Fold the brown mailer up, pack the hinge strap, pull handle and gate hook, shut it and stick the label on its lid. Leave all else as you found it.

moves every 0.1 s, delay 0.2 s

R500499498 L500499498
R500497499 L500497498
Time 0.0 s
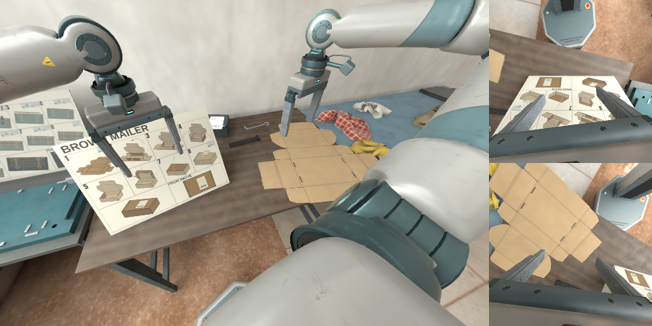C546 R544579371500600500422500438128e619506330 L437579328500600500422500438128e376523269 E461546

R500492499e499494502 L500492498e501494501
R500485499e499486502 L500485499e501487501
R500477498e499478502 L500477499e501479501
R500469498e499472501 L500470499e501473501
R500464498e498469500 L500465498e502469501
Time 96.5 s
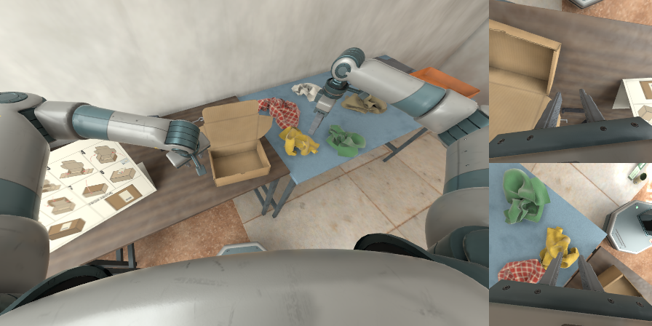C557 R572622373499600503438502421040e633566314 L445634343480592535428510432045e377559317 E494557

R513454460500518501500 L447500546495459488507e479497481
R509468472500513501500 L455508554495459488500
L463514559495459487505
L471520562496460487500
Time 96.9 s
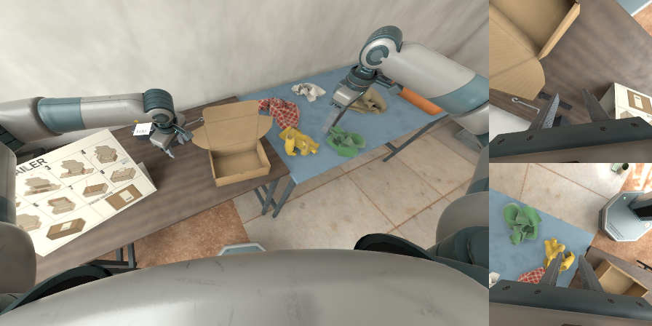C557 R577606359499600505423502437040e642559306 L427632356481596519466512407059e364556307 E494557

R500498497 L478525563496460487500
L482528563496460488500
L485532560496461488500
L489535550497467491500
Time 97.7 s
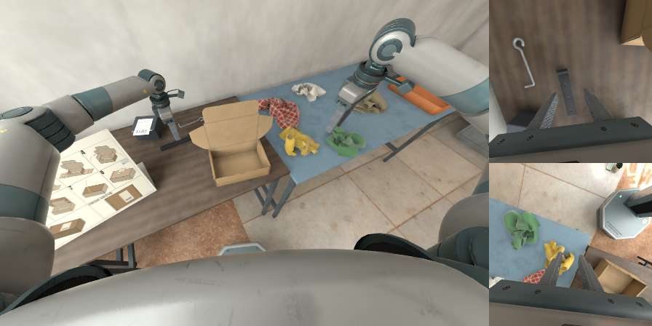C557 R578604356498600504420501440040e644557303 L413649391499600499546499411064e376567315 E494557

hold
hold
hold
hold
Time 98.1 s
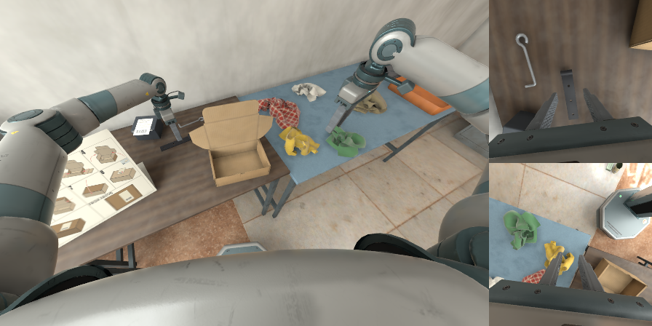C557 R578603356498600505420501440040e644557303 L413652393500600500549500413064e379569316 E494557

hold
hold
L499499499
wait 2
L498511500
L497523501
L497531501
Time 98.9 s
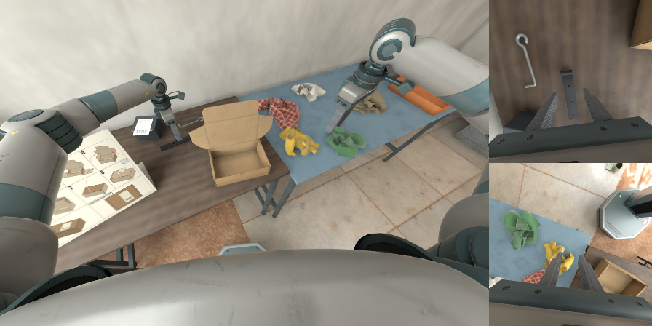C557 R578603357498600504420501440040e644557303 L413652393500600500549500413064e379569316 E494557

L497531501
L498526500
L499520499
L500513498
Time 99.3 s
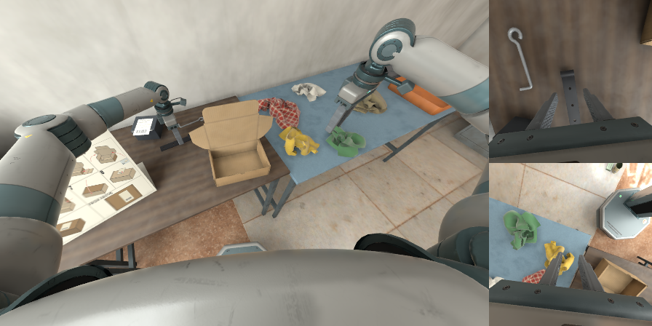C557 R578604357498600504420501440040e644557303 L412662394500600500549500413064e381573316 E494557

hold
hold
L500499499500500500460
L499499499500500500460
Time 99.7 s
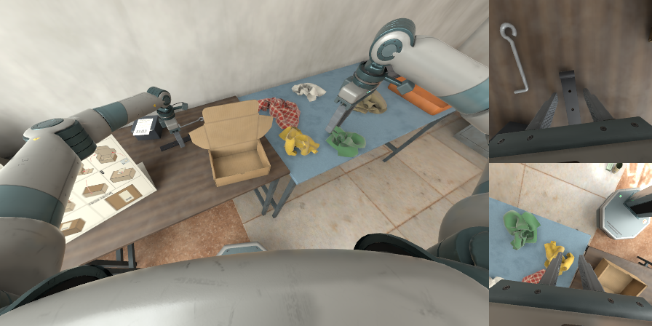C557 R578603356498600504420501440040e644557303 L412666394500600500549500413064e383576316 E494557

L499499499500500500460
L499499499500500500467
hold
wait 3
L500482495
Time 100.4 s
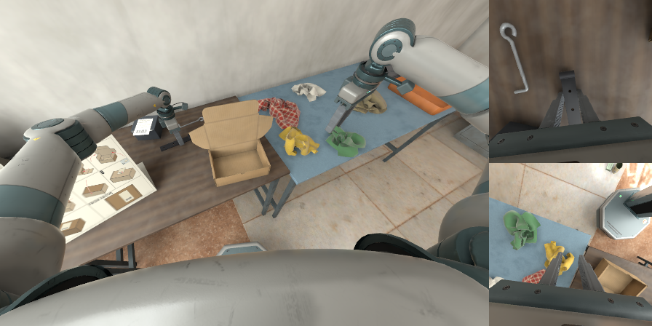C557 R578603357498600504420501440040e644557303 L412666394500600500549500413034e383576316 E494557

L501466488
L504456469500501500500
L506458447500502500500
L508465431500503500500
L511471423499504500500
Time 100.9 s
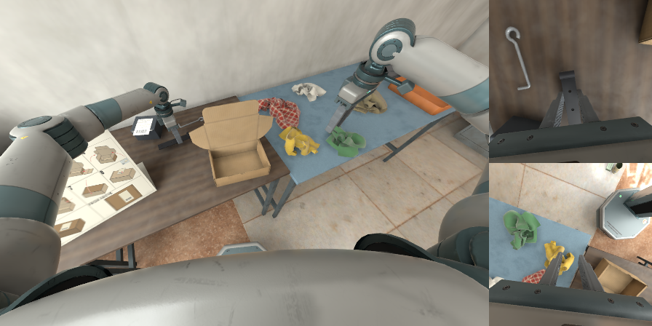C557 R578604356498600504420501440040e644557302 L413659391500600500549500413034e378572314 E494557

L518475421499505499500e464488469
L526477422498505499500e473490475
L536479426498505499500e484492485
L545481431498505500500
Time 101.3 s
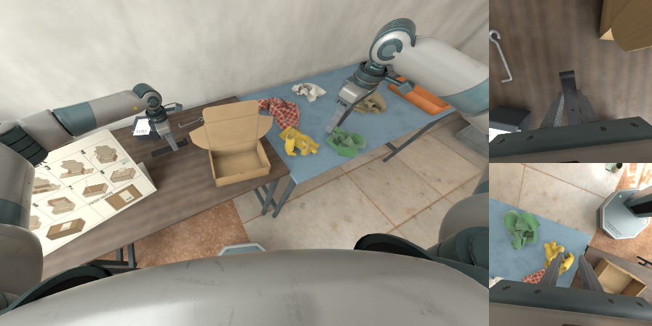C557 R578603357498600504420501440040e644557303 L416649369499600501545501411034e363568303 E494557

L554483438499505500500
L562485447499505500500
L570487460499505500500
L577490473499505500500
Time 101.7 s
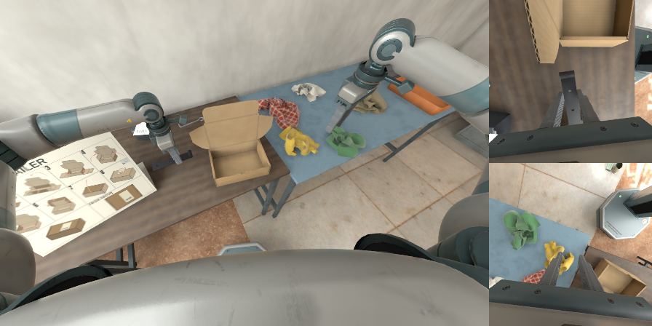C557 R578603357498600504420501440040e644557303 L429643348500600501540501409034e359566300 E494557

L581494489499505500500
L582497502500505500500e567507549
L581500515500505499500
L579501523500505499500
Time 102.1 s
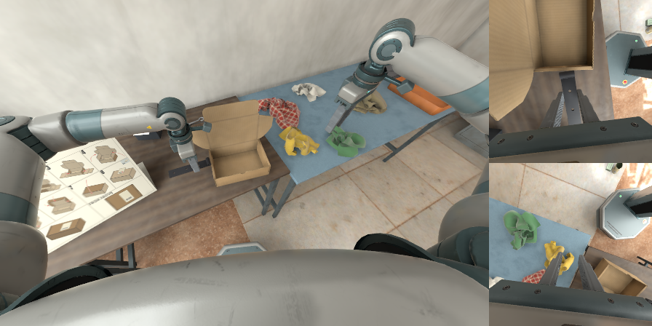C557 R578603357498600504420501440040e644557303 L451640338499600500535500406034e372568311 E494557

L577503528500505499500
L574503531501505499500
L567503529501504500500
L557502525501503500500
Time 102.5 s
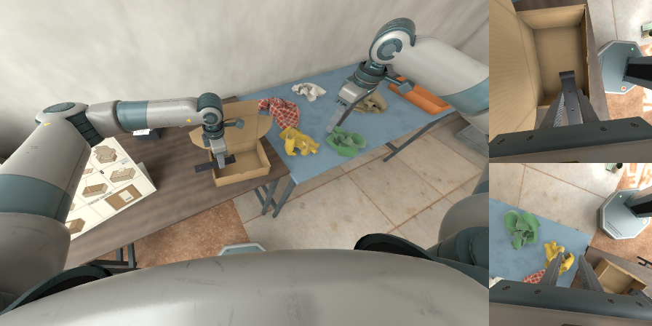C557 R578603357498600504420501440040e644557303 L477640344499600499530499405034e394570325 E494557

L539501517
hold
hold
hold
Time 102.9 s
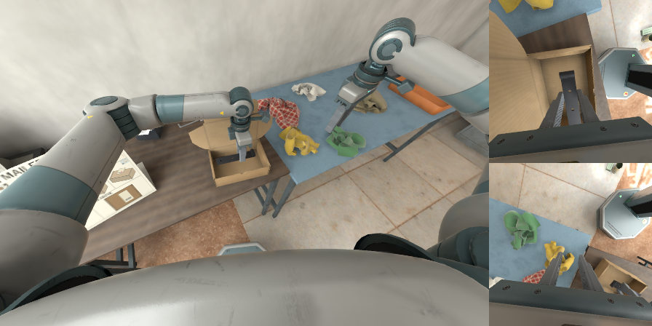C557 R578603356498600504420501440040e643557303 L496641352499600499527499404034e414571331 E494557

hold
hold
L499515500
L499531501
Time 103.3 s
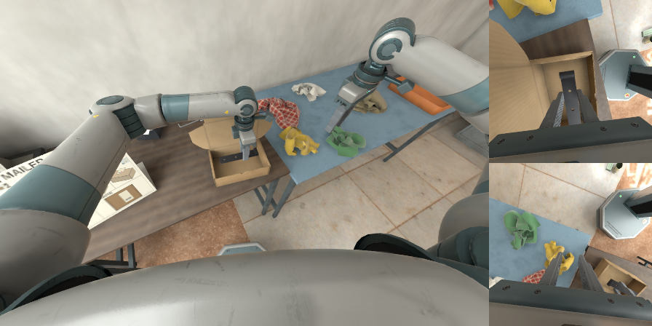C557 R577603357498600504420501440040e644557303 L498642353500600500527500404034e416571332 E494557

L498544500
L498546500
L498541500
L498534500
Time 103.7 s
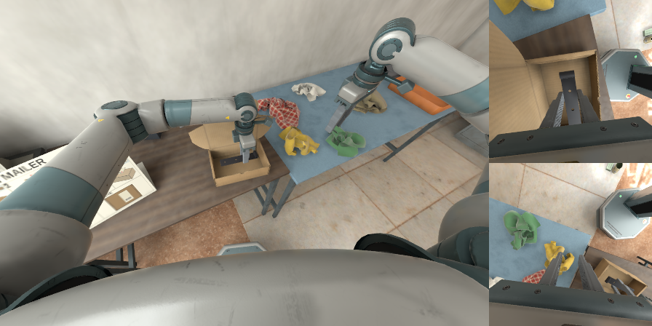C557 R578603357498600504420501440040e644557303 L498649354499600499526499404034e416575331 E494557

L499527499
L499520499501500500510
L499513498
hold
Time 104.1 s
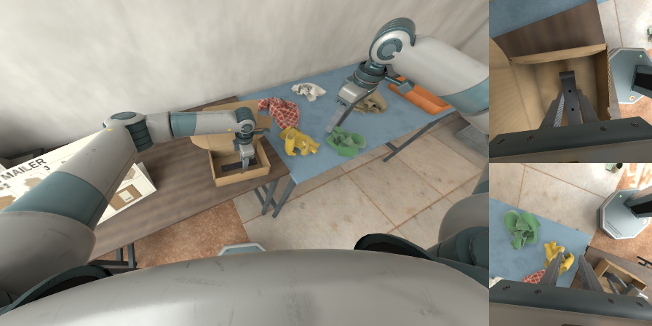C557 R578603357498600504420501440040e644557303 L498661354499600499527500404034e417582329 E494557

hold
hold
hold
hold
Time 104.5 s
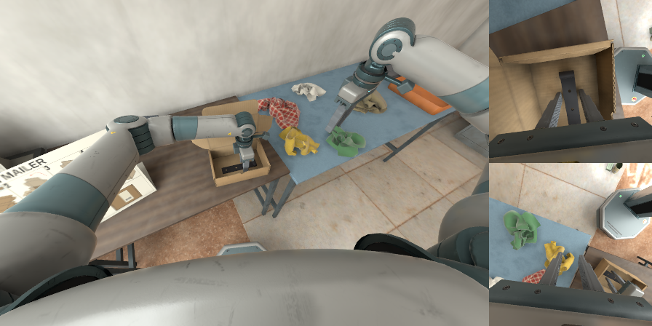C557 R578603357498600504420501440040e644557303 L497665354499600500527500404044e418584328 E494557

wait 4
L498477499
L499456499
L500438495
L499436487500501500500
L489454477500504500500
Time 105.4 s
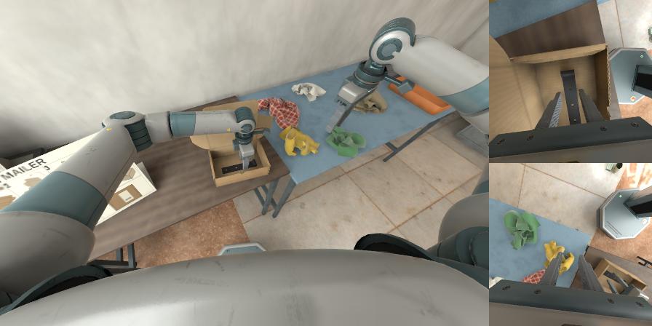C557 R578603357498600504420501440040e644557303 L497658354499600500527500404044e417581329 E494557

L475474469500508500500
L457479469500514501500
L444470476500520501500
L436459484500524501500
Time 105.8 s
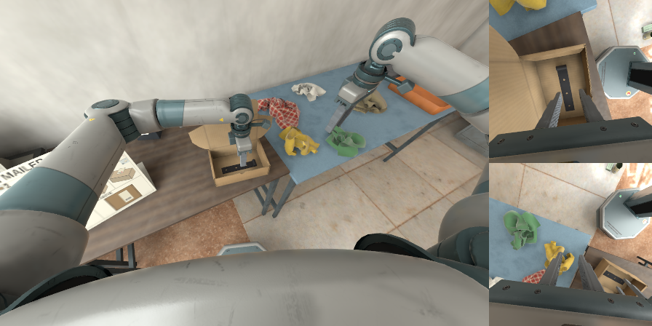C557 R577603357498600504420501440040e643557303 L493644347500600501522501402044e412573330 E494557

L433453488500525501497
L432451491500526502500
L431451493500526502500
L429453495500527502500
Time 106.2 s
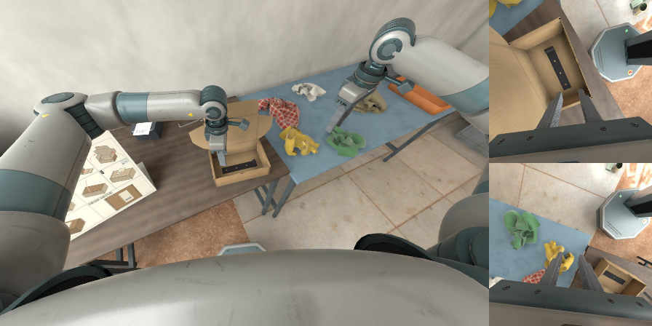C557 R578603357498600504420501440040e644557303 L474632342499600502497502400041e394565326 E494557

L428454496500526502500e441464463
L427456498500526502500
L428457499500525502497
L432462500500523502500
